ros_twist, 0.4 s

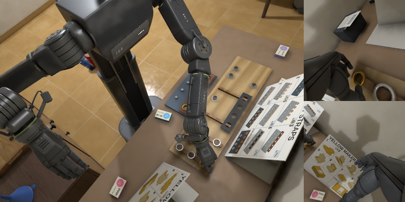R 330 -411 1195, 0 0 -100, 100 0 0, 81, tips 13 -10 103, 18 89 104, 3 90 105, -11 90 102, -24 88 86. L 551 -117 809, 0 0 -100, -90 43 0, 26, tips 13 -12 90, 13 -66 91, 6 -36 62, -8 -34 55, -17 -33 50. Base. Camera 653 -321 1690, -46 28 -84, 72 67 -17

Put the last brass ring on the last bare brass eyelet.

right_twist: {linear: {x: 0.000, y: 0.000, z: 0.000}, angular: {x: 0.00, y: 0.00, z: 0.00}}
right_gripper: {position: 0.081}
right_thumb: {thumb_x: 0.000, thumb_y: 0.000, thumb_z: 0.000}
right_index: {index_x: 0.000, index_y: 0.000, index_z: 0.000}
right_middle: {middle_x: 0.000, middle_y: 0.000, middle_z: 0.000}
right_ring: {ring_x: 0.000, ring_y: 0.000, ring_z: 0.000}
right_little: {little_x: 0.000, little_y: 0.000, little_z: 0.000}
left_twist: {linear: {x: -0.001, y: -0.001, z: -0.022}, angular: {x: 0.00, y: 0.00, z: 0.00}}
left_gripper: {position: 0.017}
left_thumb: {thumb_x: 0.003, thumb_y: -0.009, thumb_z: 0.000}
left_index: {index_x: 0.002, index_y: 0.015, index_z: 0.000}
left_middle: {middle_x: 0.000, middle_y: 0.000, middle_z: 0.000}
left_ring: {ring_x: 0.000, ring_y: 0.000, ring_z: 0.000}
left_little: {little_x: 0.000, little_y: 0.000, little_z: 0.000}
cmd_vel: {linear: {x: 0.000, y: 0.000}, angular: {z: 0.000}}
